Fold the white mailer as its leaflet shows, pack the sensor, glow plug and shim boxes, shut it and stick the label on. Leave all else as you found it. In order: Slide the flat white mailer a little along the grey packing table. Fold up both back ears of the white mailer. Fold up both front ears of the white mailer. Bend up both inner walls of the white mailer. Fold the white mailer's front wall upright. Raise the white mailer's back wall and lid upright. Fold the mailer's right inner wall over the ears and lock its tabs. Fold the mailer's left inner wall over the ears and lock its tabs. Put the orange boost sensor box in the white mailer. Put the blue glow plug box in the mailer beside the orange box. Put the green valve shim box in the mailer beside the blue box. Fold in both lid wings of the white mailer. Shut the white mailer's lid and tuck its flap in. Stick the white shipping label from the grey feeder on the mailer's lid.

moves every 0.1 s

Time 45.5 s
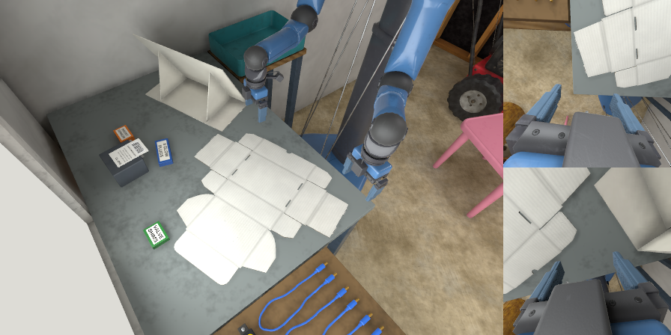C554 R506696463500600500454500589094e552640528 L580679370500600500454500589094e613645439

hold
B501504503
B504514511
B508528522
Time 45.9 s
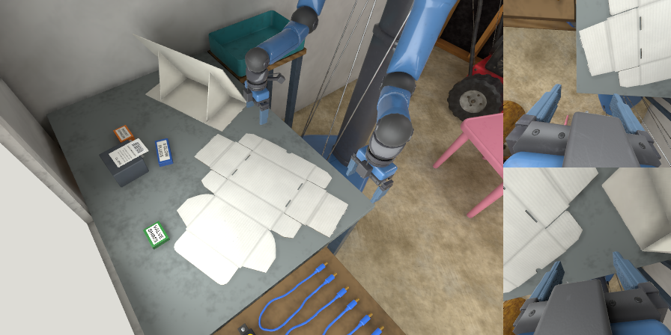C554 R508695458500600499452501587094e552640525 L584678367500600499452501588094e614645436

B511541532
B513551539
B514556543
B513556544
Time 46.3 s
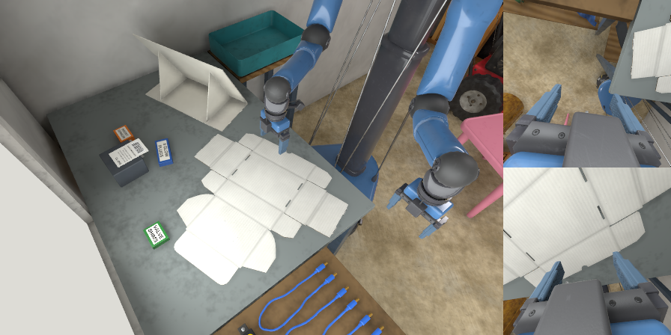C554 R524696419500600500441500581094e558640496 L611680338500600500441500581094e631645415

B512552541
R500498505 B511544536
B509534528
B505521518
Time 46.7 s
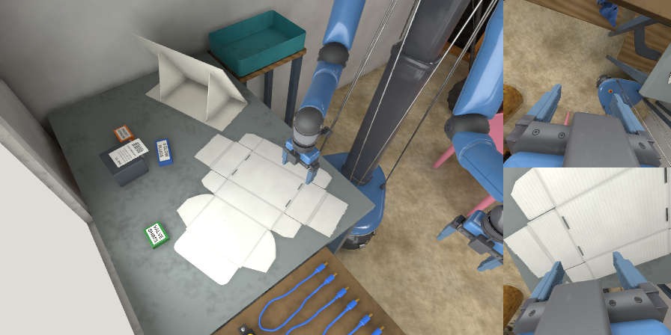C554 R541695392500600501433499574094e568640468 L636680320500600501433499574094e649645396

B502508507
hold
hold
hold
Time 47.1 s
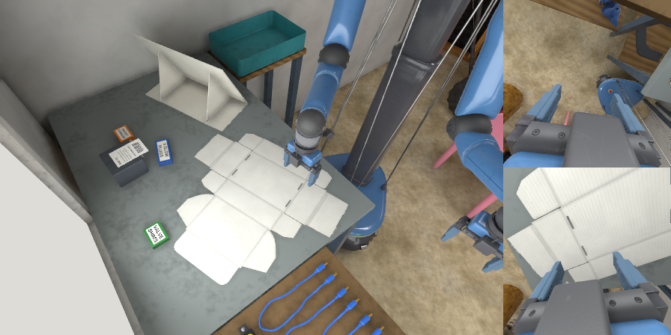C554 R541695392500600500433500574094e569640466 L636679320500600500433500574094e651645394

hold
hold
hold
hold
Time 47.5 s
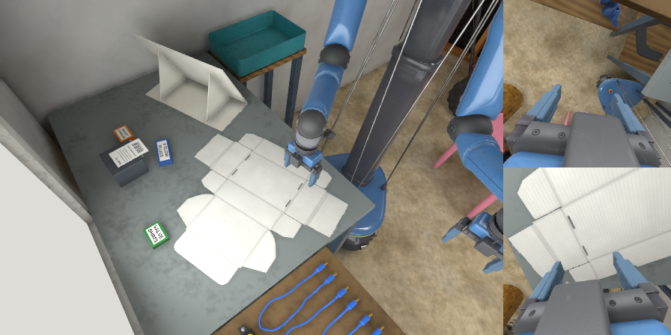C554 R542696391500600500433500574094e569640466 L636680319500600500433500574094e651645394

hold
hold
R497500501 L492500505
R495501500499499500495 L484504507499499502493
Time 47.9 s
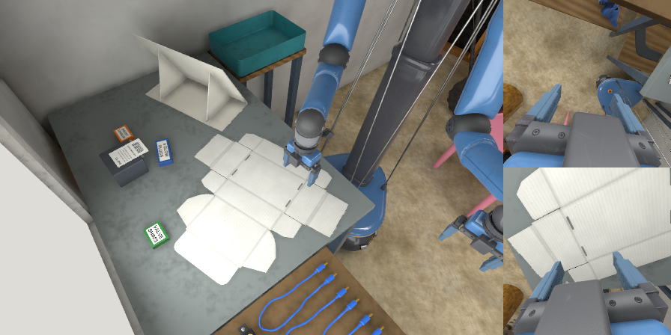C554 R540696391500600500433500574094e569640466 L634679321500600500433500574094e650645395

R492501500498499501500 L472507512498498503500
R488502501497499501490 L461508517498497504487
R482503502497498501500 L454510521498497504500
R478503502496498502489 L451510522498497504490
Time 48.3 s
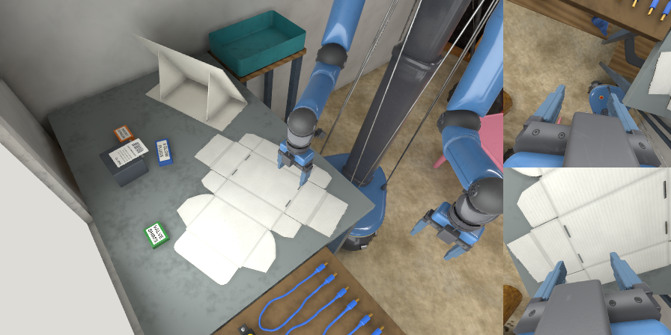C554 R534697391499600495431502572079e567640467 L616684329494600497430498571076e647648401

R475503502495498502500 L450510522498497505500
R474504502495497502493 L450510522497497505494
R473504501494497503500 L451511522497497505500
R473504501494498503493 L451511521498497505494
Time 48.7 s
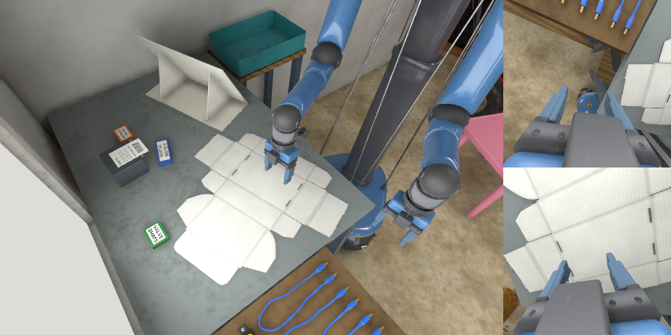C554 R524698392496599488428506569071e564641470 L596688337489599492427497568070e644649408

R473504502495498502500 L451510522498497505500
R472504502494497502494 L451510522498497505495
R472504502494497503500 L451511522498497505500
R473504502495497503493 L450510521497497505494
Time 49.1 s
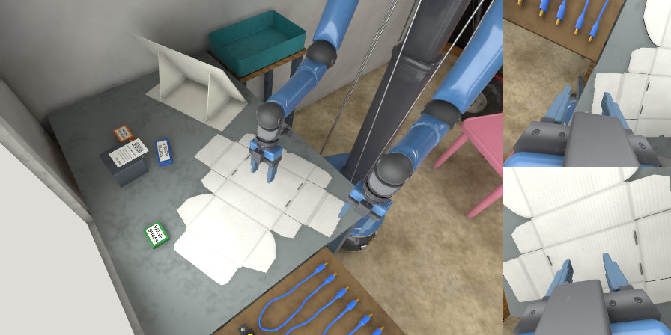C554 R510701393493597478425509565052e560640471 L571694348482598488424494564053e639649411

R473504501494497502500 L451510521497497505500
R473504501494498502494 L451510521498498505494
R473504502495498503500 L451510521498498505500
R473503502495497503494 L451509521497497505495
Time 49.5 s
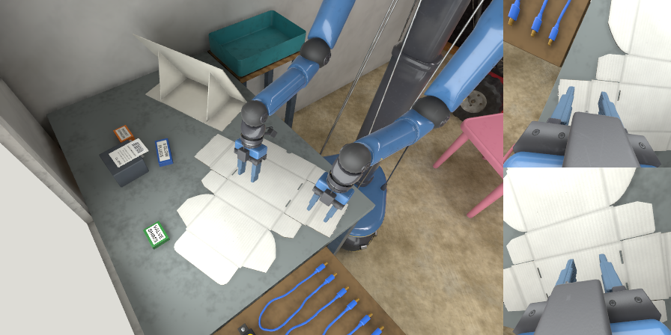C554 R498703393491595470422512561040e555639472 L549698358476596483421491561042e631647412

R475503502495497502500 L450509521497497505500
R478503501495498502497 L451509521497497505495
R482502501496498502500 L453509520498497505500
R486502502497499501500 L457508518498498505500
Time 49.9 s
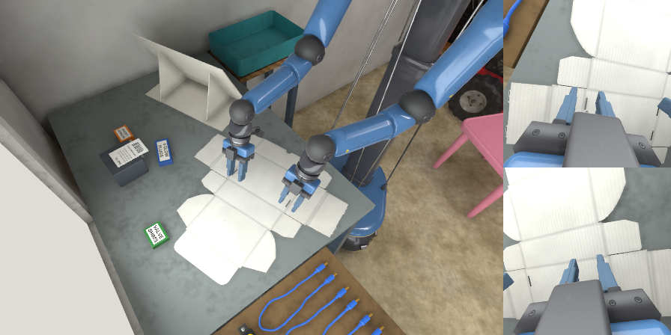C554 R488704394489592463419514557036e550637472 L528703367470593478419488558037e620643412

R491501501498499501500 L468506513498498503500
R494500500 L480503508499499502500
L490501503
L498500501500500501497
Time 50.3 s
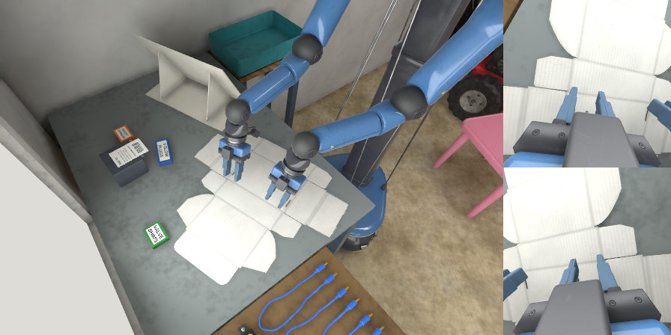C554 R486704394489592462419514557036e548636472 L520704370468592477419486557037e613639413

hold
hold
hold
hold
hold
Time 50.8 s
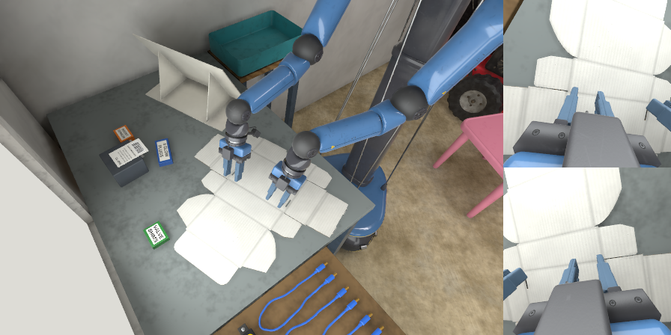C554 R486704394489592462419514557036e548636472 L520704370468592477419486557034e613639413

hold
hold
R501499499 L501499499
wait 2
L500500500
hold
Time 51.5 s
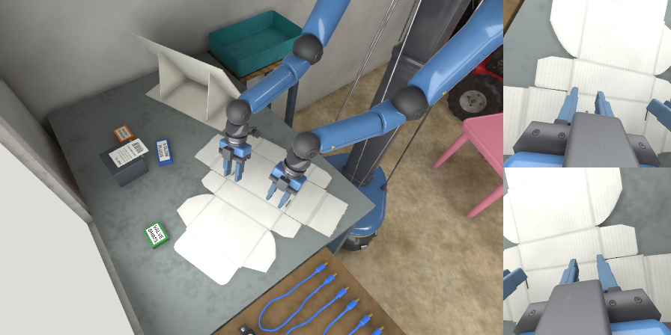C554 R486704394489592462419514557036e548636472 L520704370468592477419486557034e613639413

R500501500 L500501500
R500508500 L500508499
R499515499 L499516499
R499517499 L499517499
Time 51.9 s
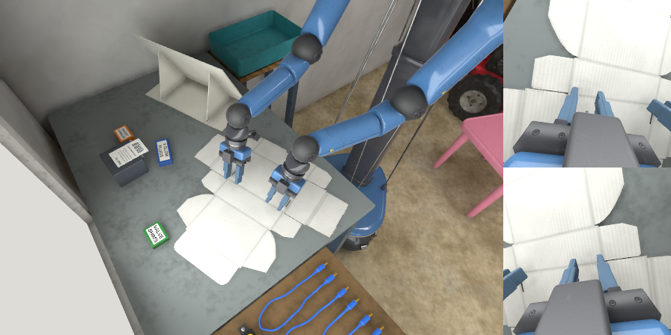C554 R486708394489592462419514557036e547635471 L520708370468592477419486557034e612639412

R500515500 L500514500
R500511500 L500511500
R501508500 L500508500
R501506500 L501505500
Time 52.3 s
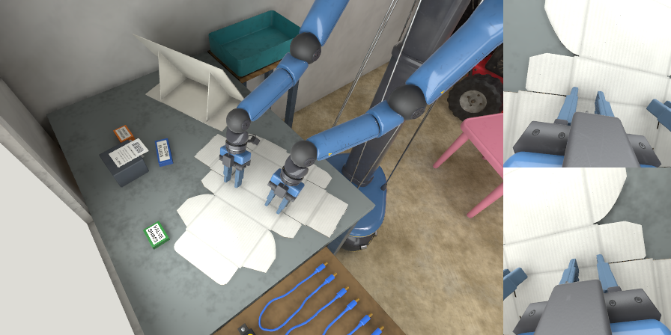C554 R486713393489592462419513557036e545633469 L520713369468592476419486557034e611637412

R501506501 L501506500
R501506501500500499500
hold
hold
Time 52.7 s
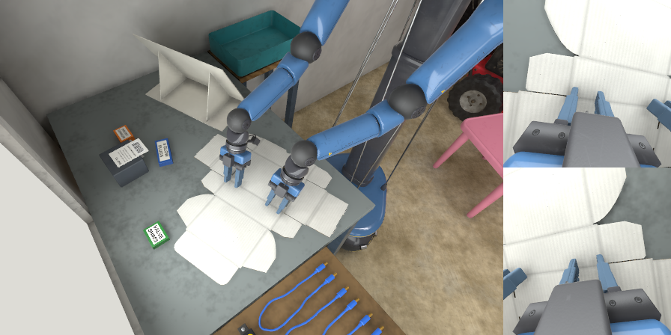C554 R486713393488592461419513557036e545633469 L520713370468592476419486557034e610637411

R504507500500501499500 L503506499
R508507500500502499500 L506507498501502500500
R515507500501503498500 L511507496501503499500
R521507500501504498497 L516507493500504499500
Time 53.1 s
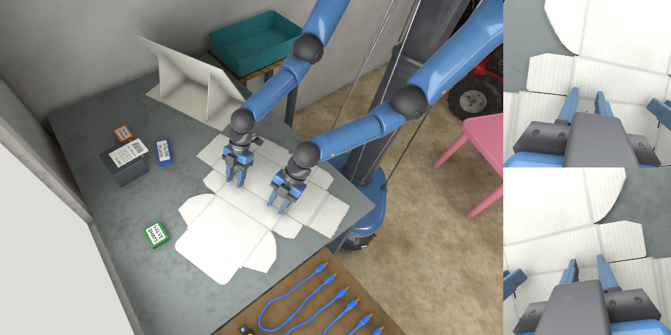C554 R488713393486591462420513559037e548635470 L521713369467592477420486559033e612639411

R525507500500505498500 L520507492500505499500
R527507499500505498500 L522507492501505499500
R526507499500505497500 L521507491501505499500
R522507499500505497500 L518507492501505499500
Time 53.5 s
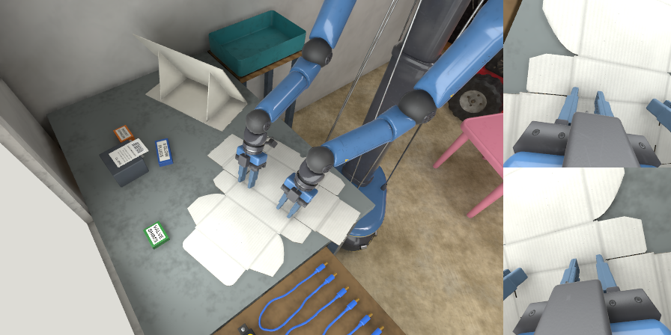C554 R499713393483591463425513565034e556640474 L530713366465591480426486566033e619642412

R516507500 L514507494
R512506500501502498500 L510506496500502499500
R507500501 L507500497
R501493502500501498503 L506493495500500499504
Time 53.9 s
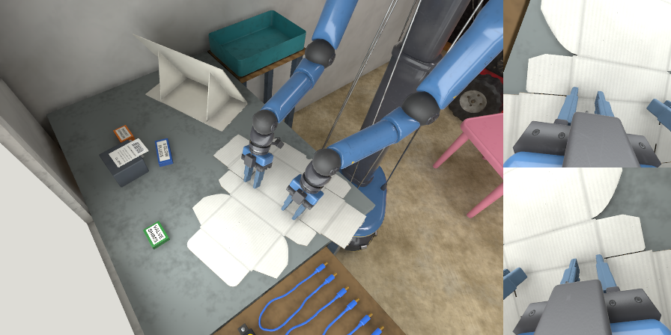C554 R502713393483592464427513567034e560642476 L533713365465592481428486568034e623644412

R488485505500501499500 L508484486500500499500
R476481511501500500507 L513480476499500499506
R464485517502500502500 L519485466498500498500
R458491520502500502506 L521492461498500497500
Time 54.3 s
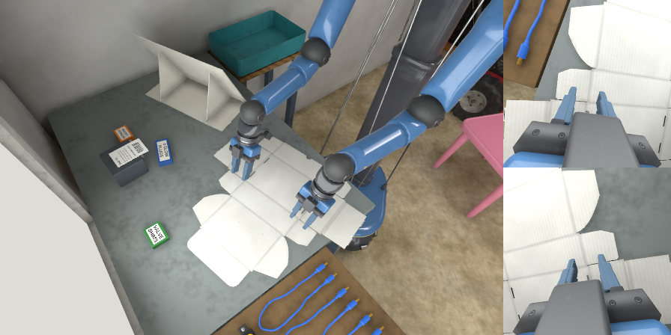C554 R490706398482592466427511568042e556641477 L540706352467592479427489568040e625644409

R465497517502500502500 L517496466
R477499510 L512499477499500499500
R489499505 L507500489
hold
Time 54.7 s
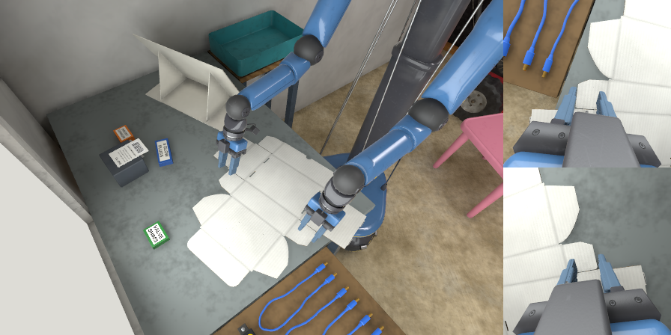C554 R481705402481592467427509568042e550639476 L544705344468592479427491568040e626643405

hold
hold
hold
hold
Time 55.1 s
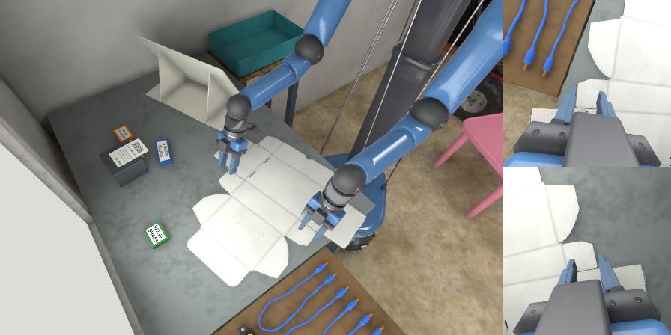C554 R481705403480592467427509568042e550639476 L544705344468592478427491568040e626643405

R500501499 L499500500
R500501499 L499500500
hold
hold
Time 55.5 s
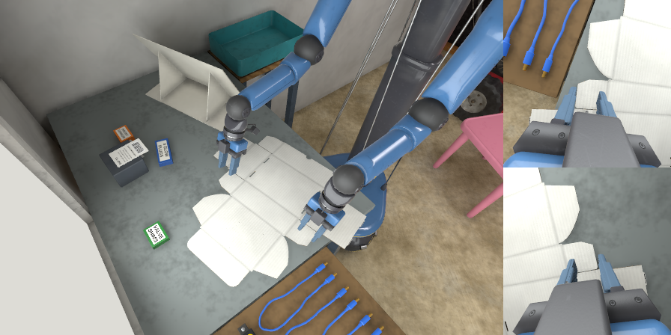C554 R481706402480592467427509568042e550638476 L544705344468592478427491568040e626643405

R496500496500498500500
R492501492500495500500 L500502500
R494509494 L501510501500497500500
R499518499 L501518502500495500500
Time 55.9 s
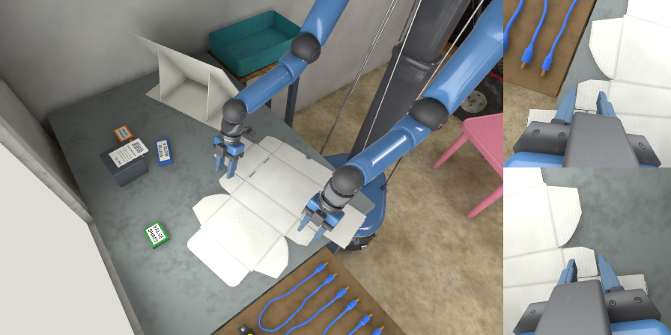C554 R479708400482592466424509565042e546635473 L544707344469592478426491567040e626643405

R500519500 L501519502
R500515500 L501515501
R500510500 L501511500
R501506500 L499506501
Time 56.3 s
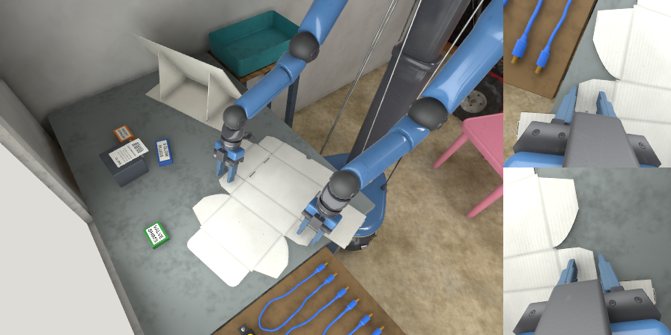C554 R479714400482592466424509565042e544633471 L544714344469592477424491565040e625643405

R505505497 L495504504500500500503
R509504494 L492503507
R508501494 L493500506
R505496496 L495495504
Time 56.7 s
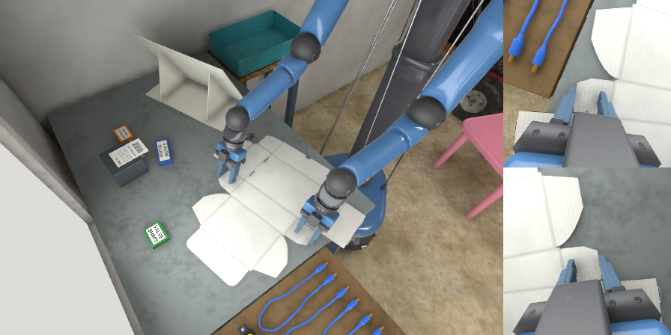C554 R480714399481592467424507565044e546634471 L543714345471592476424493565045e624643405

R507486495 L494485505
R509477493 L493477507501500501497
R514474490 L489473512
R514479490498500497500 L487478512502500503500
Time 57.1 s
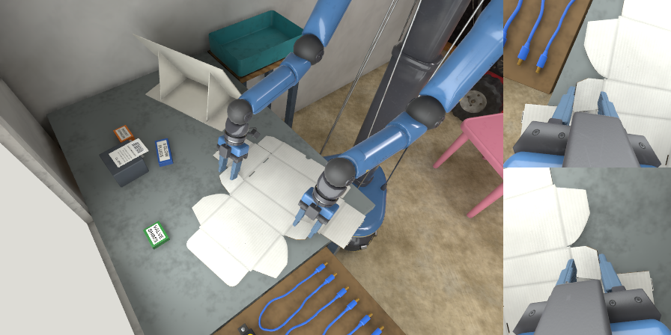C554 R483703397480592467424507565044e549636472 L541703348471592475424493564044e624643407

R500501501494499492500 L501500500506501507500
R485523513491499488500 L516522487510501511500
R486528511491500489500 L513528487510500511500
R495521503493500492500 L503521495507500508500
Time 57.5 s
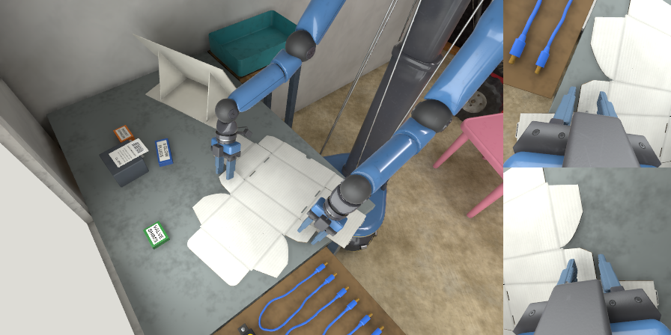C554 R479710400492590457426523563042e542633474 L544710344459590485426477563042e628644405

R504507497495500495500 L497507504505500505500
R509492495497501497500 L494492508503500504500
R511482493497500496500 L491482509503500504500
R510474491497500496500 L490475509503500504500
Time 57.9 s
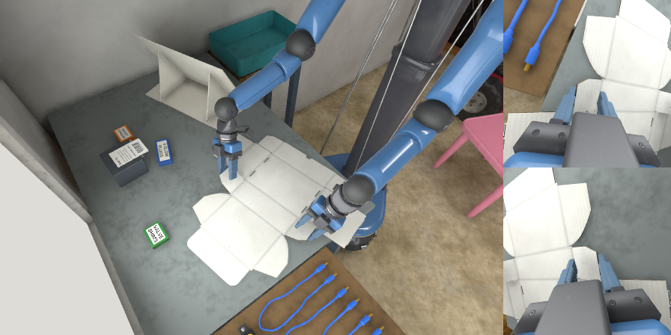C554 R482707397499588452428533561042e542633474 L541707347452588491428467561042e629644404

R512475489497500496500 L487475511503500503500
R515479488497500497500 L485478512503500503500
R515484487498500498500 L485484513
R515491487 L485491513
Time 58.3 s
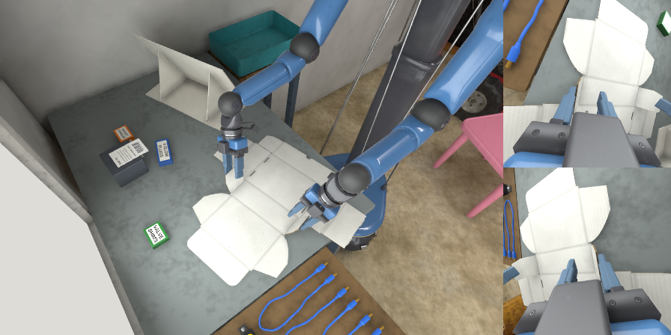C554 R488699392502586449430537561042e546636475 L535699352450586494429463560042e628644406

R516499486 L484499515
R519507484501500501500 L482507516499500499500
R517511485502500502500 L483511515499500498500
R515511487501500502500 L485511513499500499500
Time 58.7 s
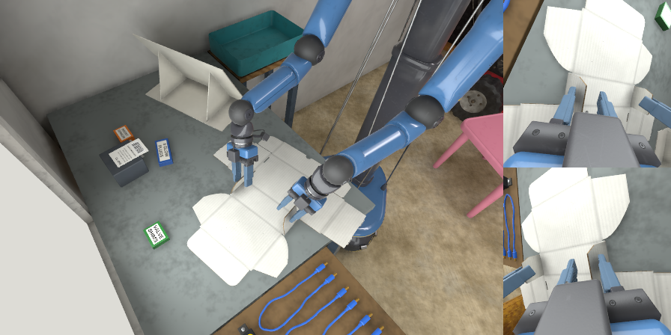C554 R496702385500587451429535561042e549636472 L527702359451587492429465561042e623643407

R514512488 L487512511499500499500
R513513490 L488513510
R510514492 L490514508
R507516494 L493516506
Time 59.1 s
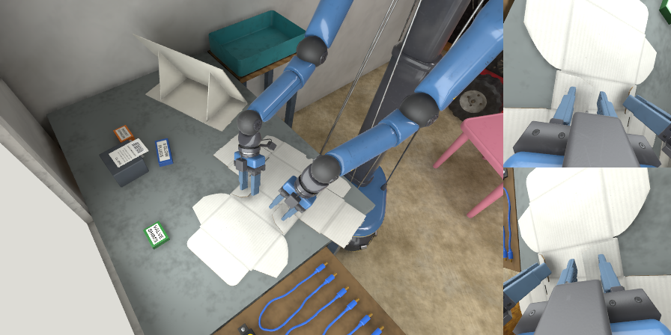C554 R501708381500587451429534561042e551636469 L522708363452587492428466561042e619641407

R504514496 L496515504
R502511498 L498511503
R502507500 L499507502
hold
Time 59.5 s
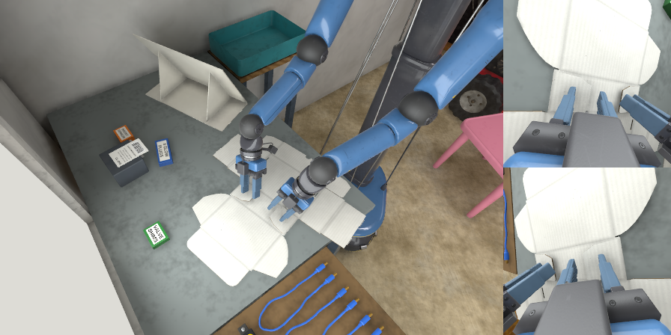C554 R501710381499587450428534561042e550634468 L522710363452587491428467561042e617640407

hold
R501499501 L501498501
R499490502 L503489499
R493474507 L507474494501500501500
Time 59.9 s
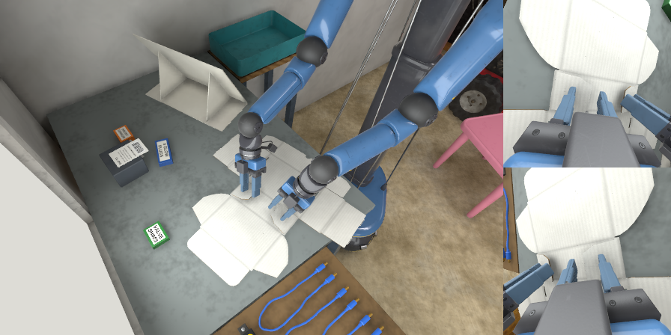C554 R501707381500587451429534561042e551636469 L523707363452587492428466561042e618641407

R489462514 L514462491
R490462523499500499500 L525462493501500501500
R493470532 L534469497
R501482541 L541482507
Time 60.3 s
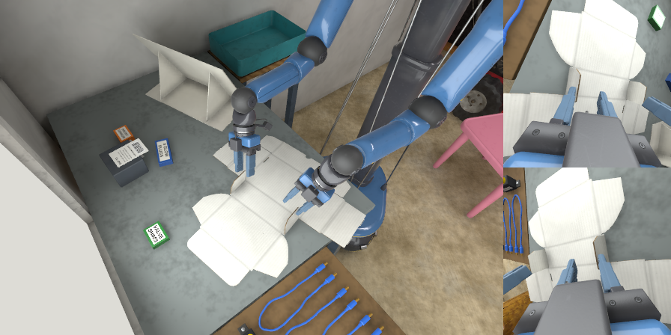C554 R497692393500587450429535561042e553640477 L535692361451587492429465561042e627645410

R509494548 L545495517
R515505551502500502500 L548505523498500498500
R518512551505500505500 L548511526495500495500
R520517550507500507500 L547517527494500493500
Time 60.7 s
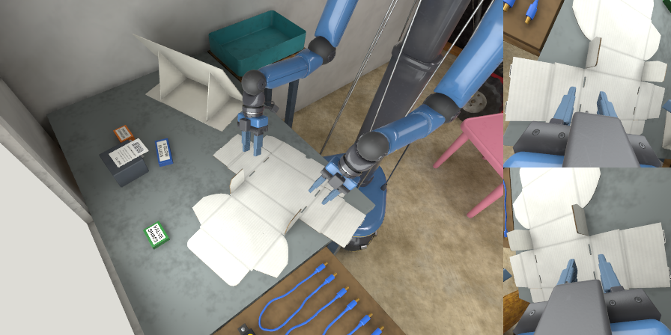C554 R503695415496589454427529562042e565649492 L555695371455589488427471562042e645652421

R519520549507500508500 L546520526493500491500
R518521548507499508500 L545520525493500491500
R517519545507500508500 L542519523493500492500
R514515535506500507500 L532515518494500493500
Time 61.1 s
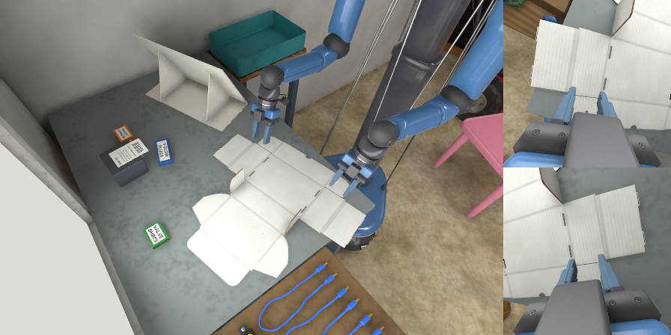C554 R511704436485592463425513564042e581653506 L575704382467592479424488564042e662653433

R509510523504500504500 L521510512497500495500
R504505511502500502500 L511505506
hold
L499501499500500500500
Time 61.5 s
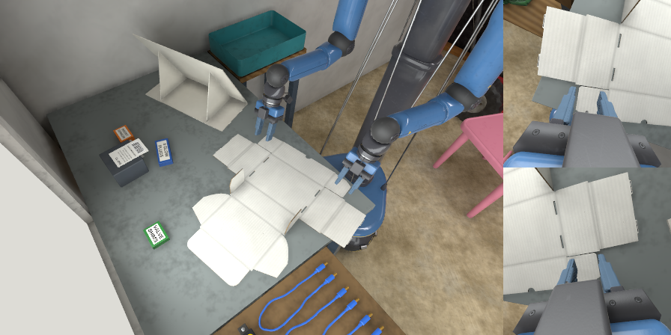C554 R513706440482592466424509564042e586653510 L579705384470592477424491565042e667652435

hold
R500502501 L500501501
R500510503 L501509504
R499517504 L500518505
